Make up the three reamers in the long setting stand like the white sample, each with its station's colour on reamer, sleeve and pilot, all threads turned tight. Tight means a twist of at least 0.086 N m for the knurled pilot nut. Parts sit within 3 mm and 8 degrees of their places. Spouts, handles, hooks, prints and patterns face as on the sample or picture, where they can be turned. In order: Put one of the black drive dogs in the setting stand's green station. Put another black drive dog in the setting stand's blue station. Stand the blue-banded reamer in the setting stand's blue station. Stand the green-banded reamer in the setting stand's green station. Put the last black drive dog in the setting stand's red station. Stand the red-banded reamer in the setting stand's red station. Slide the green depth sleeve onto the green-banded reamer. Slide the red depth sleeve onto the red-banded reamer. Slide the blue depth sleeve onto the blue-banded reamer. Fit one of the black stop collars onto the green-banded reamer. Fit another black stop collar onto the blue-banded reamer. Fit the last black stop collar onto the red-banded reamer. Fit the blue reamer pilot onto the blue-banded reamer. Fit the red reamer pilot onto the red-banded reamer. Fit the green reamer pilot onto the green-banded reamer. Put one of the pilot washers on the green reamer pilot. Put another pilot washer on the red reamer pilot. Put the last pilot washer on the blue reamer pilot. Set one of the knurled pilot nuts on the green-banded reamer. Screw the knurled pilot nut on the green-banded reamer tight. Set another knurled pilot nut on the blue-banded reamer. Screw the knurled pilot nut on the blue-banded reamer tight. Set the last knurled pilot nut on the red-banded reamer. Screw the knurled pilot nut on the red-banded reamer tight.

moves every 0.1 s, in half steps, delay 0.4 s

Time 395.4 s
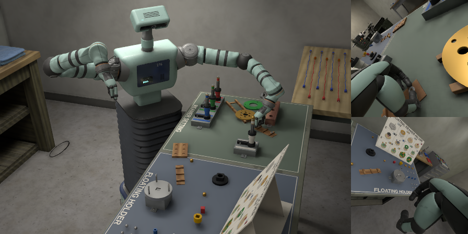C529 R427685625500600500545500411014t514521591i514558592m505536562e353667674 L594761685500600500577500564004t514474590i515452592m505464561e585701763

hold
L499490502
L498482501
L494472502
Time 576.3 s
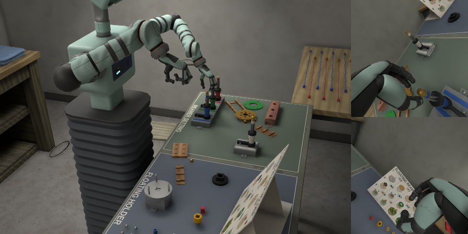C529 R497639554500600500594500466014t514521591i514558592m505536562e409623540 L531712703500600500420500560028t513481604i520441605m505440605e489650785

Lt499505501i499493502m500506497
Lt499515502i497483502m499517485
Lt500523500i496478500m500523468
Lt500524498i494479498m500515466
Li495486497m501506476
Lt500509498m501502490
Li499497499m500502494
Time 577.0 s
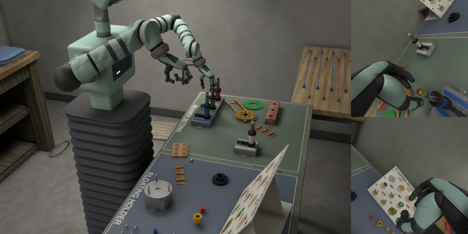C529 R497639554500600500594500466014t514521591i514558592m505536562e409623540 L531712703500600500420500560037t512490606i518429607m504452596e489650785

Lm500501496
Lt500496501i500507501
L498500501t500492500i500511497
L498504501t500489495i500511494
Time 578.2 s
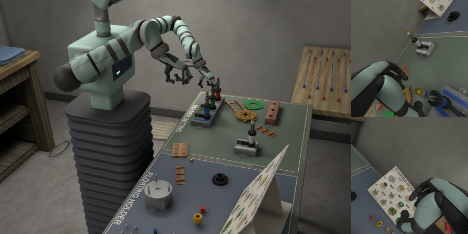C529 R497639554500600500594500466014t514521591i514558592m505536562e409623540 L531714703500600500420500560028t513489592i513434592m505464563e489652785

L498504501
L498504501t500497500
L498504501t500498499i500503499m500500499
L498504501t500499500i500501500
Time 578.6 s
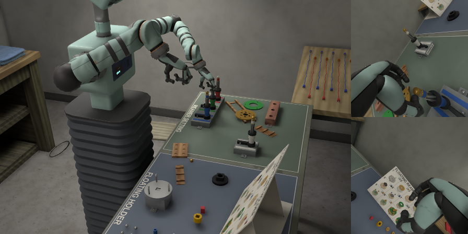C529 R497639554500600500594500466014t514521591i514558592m505536562e409623540 L531716702500600500420500560018t514482591i514440592m505464563e489653785

L498504501t500499500i500501500
L498504501t501499500i500499500
L498504501i500499500
L498504501
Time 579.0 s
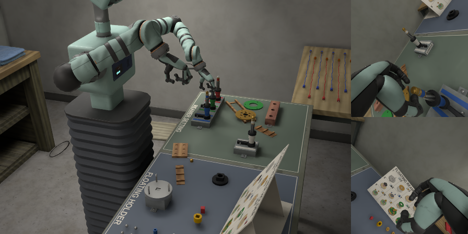C529 R497639554500600500594500466014t514521591i514558592m505536562e409623540 L531717702500600500420500560015t514481591i514442591m505464563e490654785

L498504501
L498502501
hold
L498498501
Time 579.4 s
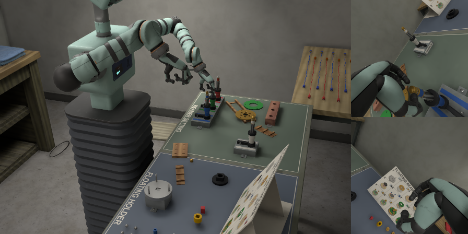C529 R497639554500600500594500466014t514521591i514558592m505536562e409623540 L531719702500600500420500560014t514479591i514443591m505464562e490655785

Lt500496500i500504500
Lt500495500i500505500
hold
Lt500497500i501505500
Li501505500
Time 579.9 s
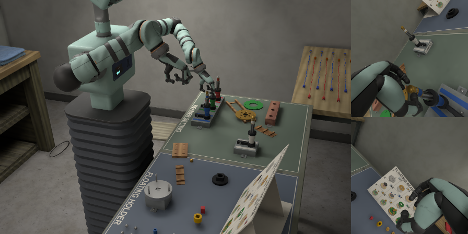C529 R497639554500600500594500466014t514521591i514558592m505536562e409623540 L531720702500600500420500560014t515479590i514442591m505464562e490656785

Lt500498500i501505500
Lt500499500i500505500
Lt500498498i500504498
Lt501492496i501508495m500500498
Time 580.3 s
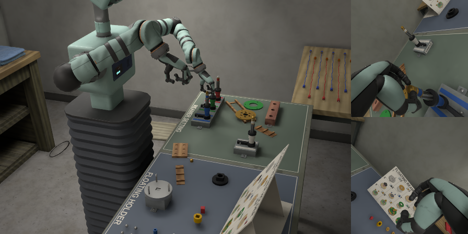C529 R497639554500600500594500466014t514521591i514558592m505536562e409623540 L531720702500600500420500560006t515474591i515448592m505464562e490656785

Lt502487493i503512492m500500497
L498498501500516500500t502486493
L496498501500552500500t501488495i502511494m500500497
L497498503500580500500t501492497i502508496
L501498502500588500500t499490496i502509495m500500497
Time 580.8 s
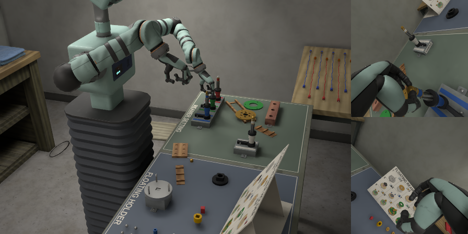C529 R497639554500600500594500466014t514521591i514558592m505536562e409623540 L531720702500600500420500560004t514474590i515451591m505464561e490656785

L502498501500588500500t499489495i502511494
L502498499498592501500t498491496i501510495m500500497
L500498500498598501500t498489495i502511494
L498498501498582501500t498488494i503513492m500500498
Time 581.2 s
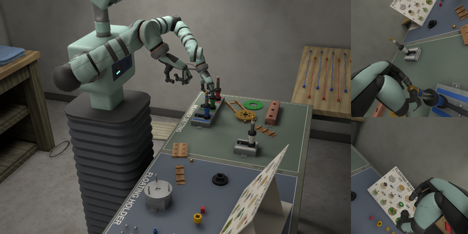C529 R497638554500600500594500466014t514521591i514558592m505536562e409623540 L531720702500600501452499588003t517473590i516451592m505464558e491650784

L498498501498544501500t498487493i503514491m500499498
L498496501t500489494i502510494
Lt500488494i502511494
Lt498503502i499498503m500500507
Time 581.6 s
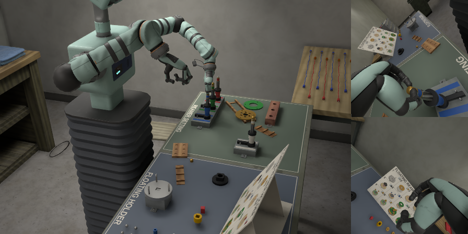C529 R497639554500600500594500466014t514521591i514558592m505536562e409623540 L531720702500600500518500598000t517470589i516454591m505464555e496655779

Lt499498502i500500502m500501510
Lt498506501i498490502m500500506
Lt498511502i498486501m500500502
Lt498515500i498485500m500500502
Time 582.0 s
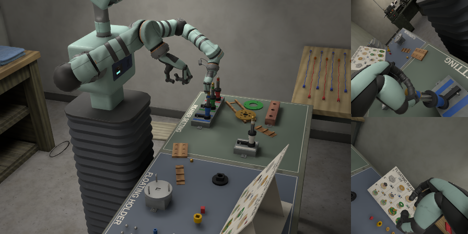C529 R497638554500600500594500466014t514521591i514558592m505536562e409623540 L531720702500600499530501595000t516467589i517458589m505463553e497656778

Lt498516502m500500502
Lt499507500i499495500
Lt500501500
L496490501i500499500
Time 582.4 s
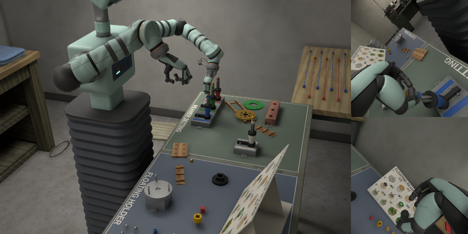C529 R497639554500600500594500466014t514521591i514558592m505536562e409623540 L531720702500600500530500596005t515473590i515448592m505463560e497656778

L496476501
L498472501500480500500t500499500
L498484501502436499500
L499494502502408499500
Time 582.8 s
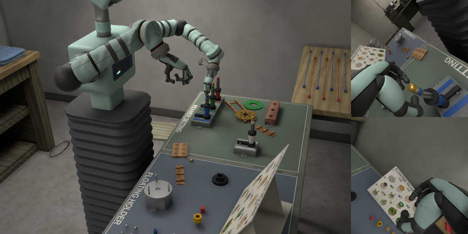C529 R497639554500600500594500466014t514521591i514558592m505536562e409623540 L531720702500600500530500596018t514482590i514441592m505463562e497656778

L497496503499406498500
L494496502498412499500
L495496497498414501500
L499498498500412500500e495536503
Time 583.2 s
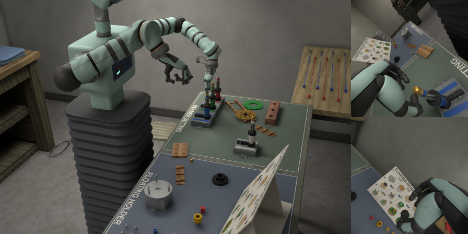C529 R497639554500600500594500466014t514521591i514558592m505536562e409623540 L531716702500600501498499600017t514481590i514440591m505463562e492649783

L502496499499430498500
L501496504499464496500
L497496505499490498500
hold
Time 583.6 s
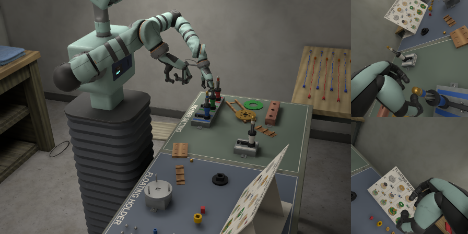C529 R497638554500600500594500466014t514521591i514558592m505536562e410623540 L530716702499600501437499578016t514481590i514440591m505463562e490649785

hold
L498498501
hold
L500502500t500499500i500501500
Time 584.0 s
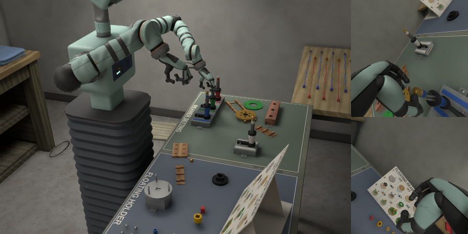C529 R497639554500600500594500466014t514521591i514558592m505536562e410623540 L531716703500600500420500560016t514481590i514440591m505463562e489651785

L500510500t500496499i500504499m500500499
L500516500t500499500i500502500m500500499
L502518499t501495499i501505499m500500498
L500512500t500500501i500499500m500500501
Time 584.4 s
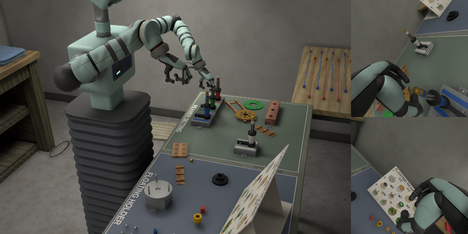C529 R497638554500600500594500466014t514521591i514558592m505536562e410623540 L531716703500600500420500561016t514481590i514440591m505463562e490652785

L498504501m500500501
hold
Lt500501500
Lt501495500i501504501
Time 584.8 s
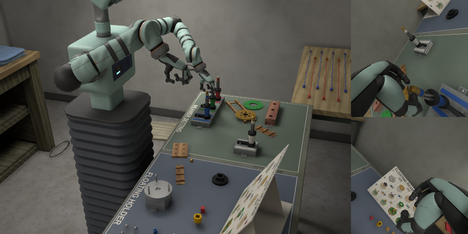C529 R497639554500600500594500466014t514521591i514558592m505536562e409623540 L531720702500600500420500561011t514478590i515444591m505463561e490655784

hold
Li500505500
Li500505500
Li500505500
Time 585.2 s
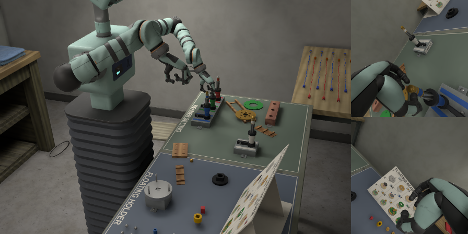C529 R497639554500600500594500466014t514521591i514558592m505536562e409623540 L531720702500600500420500561012t514478591i514442591m505463562e490655784

Li501505500
Lt499502499i500501499
Lt500495497i501505497m500500499
Lt501488493i502510493m500500497
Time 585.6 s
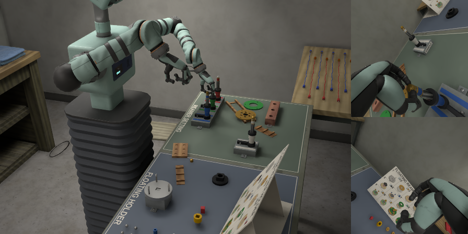C529 R497639554500600500594500466014t514521591i514558592m505536562e410623540 L531720702500600500420500561005t515474591i515448592m505463562e490655784

Lt502484491i503514491
L498498501500520500500t502486493m500500497
L496498501501556502500t502484492i503515491m500500497
L497498503501580502500t502486493i503514492e511458493
L501498502500586500500t500484491i503515491m500500497
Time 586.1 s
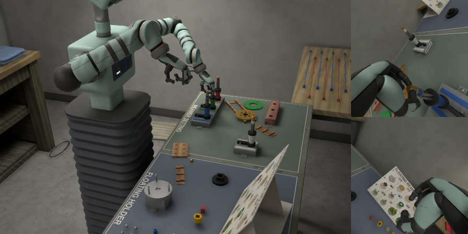C529 R497639554500600500594500466014t514521591i514558592m505536562e410623540 L531720702500600500420500561003t515473590i515451591m505463560e490655784

L502498501499584498500
L500498500498588501500m500500497
L498498501498596501500
L496498499498582501500
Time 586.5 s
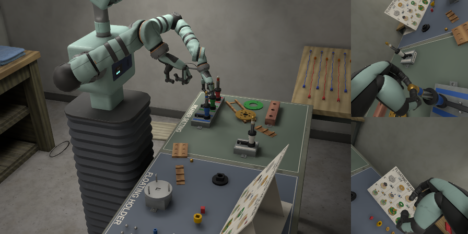C529 R497638554500600500594500466014t514521591i514558592m505536562e409623540 L531720703499600501454499589003t518473590i515451591m505463557e491649784

L496496499498544501500m500499498
L498496501500514500500
hold
hold
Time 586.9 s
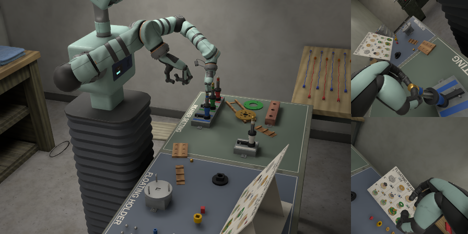C529 R497639554500600500594500466014t514521591i514558592m505536562e409623540 L531720702500600500524500597003t520472590i515450592m505463554e497654779

Lt498492496i502510495
Lt500499500i500501500
Lt500501500i500499500
Lt500502500i499498500
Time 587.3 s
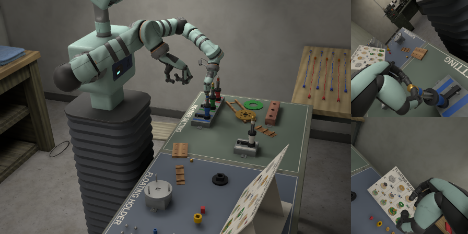C529 R497638554500600500594500466014t514521591i514558592m505536562e409623540 L531720702500600500529500596003t520472590i515450592m505462553e497654778

Lt500503500i500497500
Lt500503500i500497500
Lt498508500i499492500m500501503
Lt496507500i499493499m500500505
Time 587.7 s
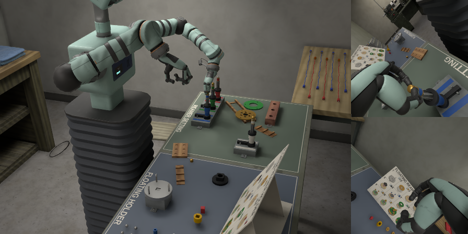C529 R497639554500600500594500466014t514521591i514558592m505536562e409623540 L531720702500600500529500596005t520473590i515449592m505462553e498654778

Lt495505500m500500505
Lm500500505
L498498501500480500500m500500505
L499500502500436500500t499500500m500501504
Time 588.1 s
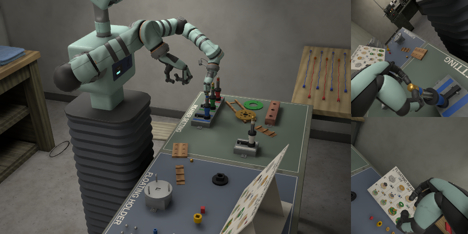C529 R497639554500600500594500466014t514521591i514558592m505536562e409623540 L531720702500600500530500596014t518479590i515442592m505463555e498654778

L497500503502408499500t499500500
L495496503499408498500
L496494501498416499500m500500501
Re502502499 L495496497498416501500e487516512
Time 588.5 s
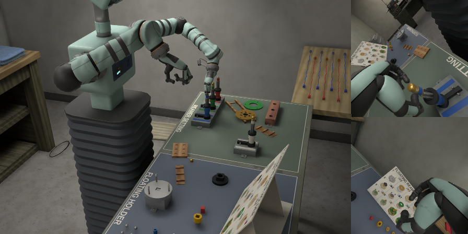C529 R497639554500600500594500466014t514521591i514558592m505536562e409623540 L532720702500600501508499600017t515481590i514440591m505463561e495652780

L497498497500412500500e486550510
L504496499499426498500
L505496503499460496500
L501498502
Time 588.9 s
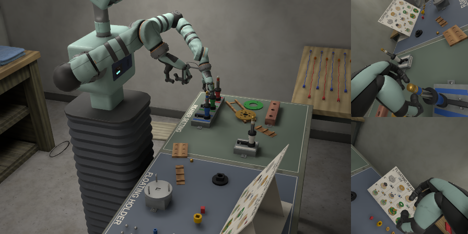C529 R497638554500600500594500466014t514521591i514558592m505536562e409623540 L531720702499600501445499584016t514481590i514440591m505464562e491649784

hold
Lt500499500i500501500
Lt500496499i500504499m500500499
Lt500499500i500501500m499500500
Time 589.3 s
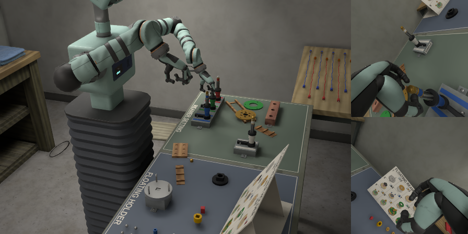C529 R497639554500600500594500466014t514521591i514558592m505536562e410623540 L532720702500600500420500560016t514481590i514440591m505464562e490655784

Lt500495499i500504499m500500499
Lt500497501i500503501m500500501
Li500504501
Lt500498501i500504501
Lt501498500i501505500
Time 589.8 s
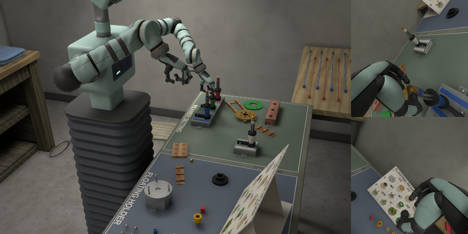C529 R497639554500600500594500466014t514521591i514558592m505536562e410623540 L531720702500600500420500560013t514479590i514443591m505464562e490655784

Lt501497500i501505500
Li501505500
Li501505500
Lt500497497i501505497m500500499
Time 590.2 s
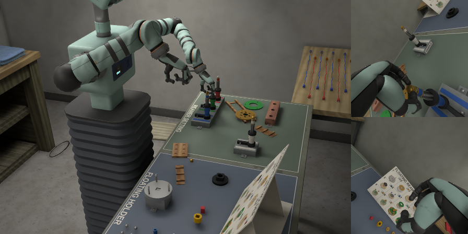C529 R497639554500600500594500466014t514521591i514558592m505536562e410623540 L531720702500600500420500560007t514475591i515448592m505464563e490655784

Lt501490494i502510493m500500497
Lt502484490i503514489
L498496501500518500500t502484492i502513491m500500497
L496498501501552502500t502483491i502515490m500500497
L497498503501578502500
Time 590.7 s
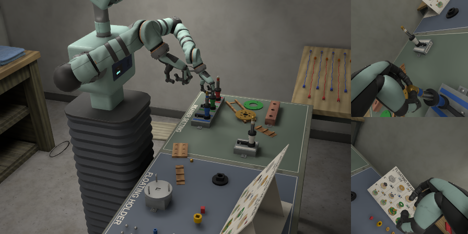C529 R497639554500600500594500466014t514521591i514558592m505536562e410623540 L532720702500600500420500560004t515474590i516452592m505464562e490655784

L499498502500586500500m500500497
L502498501498586499500t499483491
L501498502498588501500
L498496501500596500500t497484491m500500498
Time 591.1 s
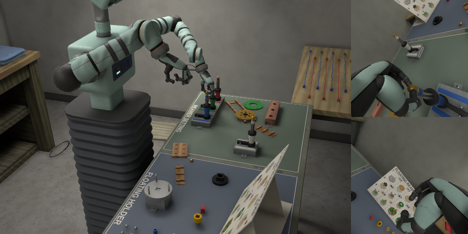C529 R497638554500600500594500466014t514521591i514558592m505536562e409623540 L531720702499600501445499584003t518473590i515451591m505464558e490650784

L496496499498586501500
L496496499498548501500
Lt493485490i504517488m500499498
hold
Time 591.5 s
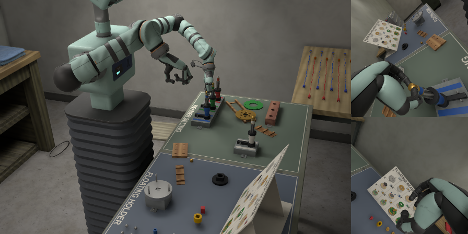C529 R497639554500600500594500466014t514521591i514558592m505536562e410623540 L532720703500600501499499600003t520472590i515451592m505464556e493651782

hold
L497496503500502500500
hold
hold
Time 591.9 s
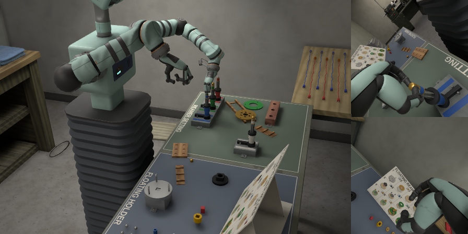C529 R497639554500600500594500466014t514521591i514558592m505536562e409623540 L532720702500600500529500596003t522472591i515451592m505463554e497655778

hold
Lt496491495i502511494
Lt499499500i500501500
Lt500501500i500499500
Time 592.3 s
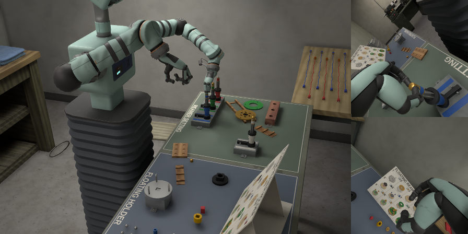C529 R497639554500600500594500466014t514521591i514558592m505536562e409623540 L532720702500600499529501596003t522472591i515451592m505463553e497655778

Lt500502500i500498500
L498498501t500503500i500498500
Lt500503500i500497500
Lt497507500i499491499m500501503
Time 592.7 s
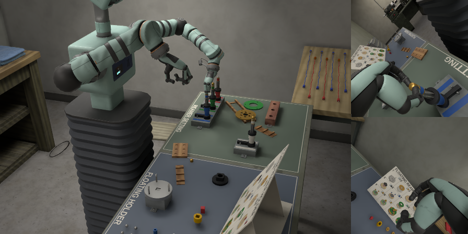C529 R497638554500600500594500466014t514521591i514558592m505536562e409623540 L532720702500600500529500596003t523472591i515450593m505463553e497655778

Lt494508500i499490499m500501506
Lt493506500i499493499m500501506
Lm500500505
Lt497501500m500500504
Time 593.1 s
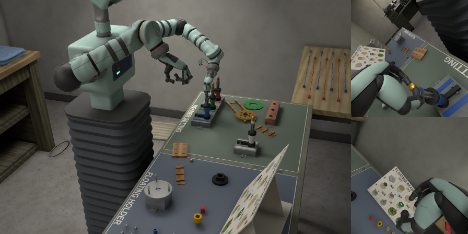C529 R497639554500600500594500466014t514521591i514558592m505536562e409623540 L532720702500600500530500595008t523475591i515447593m505463553e497655778

Lt498500500
L498488501
L498468501
L498452501
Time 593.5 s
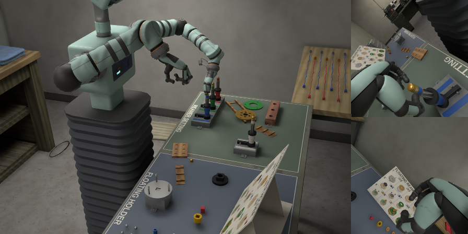C529 R497639554500600500594500466014t514521591i514558592m505536562e409623540 L532720702500600500530500595018t515482591i514439592m505464561e497655778

L496446501
L496456501
L498478499
L500492500
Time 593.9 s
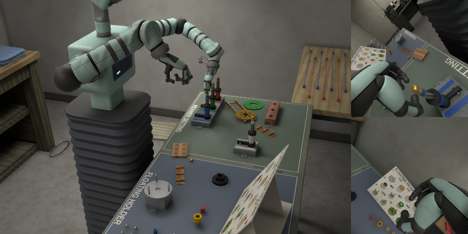C529 R497639554500600500594500466014t514521591i514558592m505536562e409623540 L532714702500600500530500595018t514482591i514439592m505464562e497652779

hold
hold
Li500499501m500500501
Lt500504505i500494507m499499508
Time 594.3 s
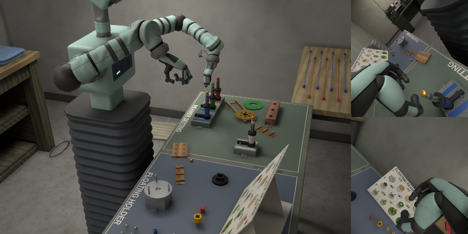C529 R497638554500600500594500466014t514521591i514558592m505536562e409623540 L531709702500600500530500595018t514482591i514439592m505464562e496650779

Lt500514512i501484512m499489527
Lt501522513i503477511m499465540
Lt499523508i504481506m501454534
Li503489501m501458518
Li504496500m501474503
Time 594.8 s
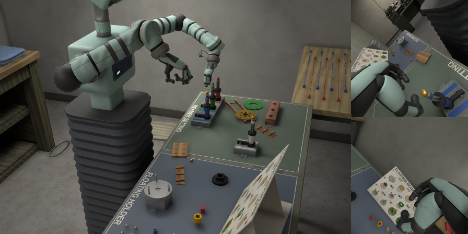C529 R497639554500600500594500466014t514521591i514558592m505536562e409623540 L532709702500600500530500595022t514484593i513435596m505464567e496650779

Lt499504499i503498500
Lm500495499
hold
L495498495500496500500t500492501i500504501m500505500
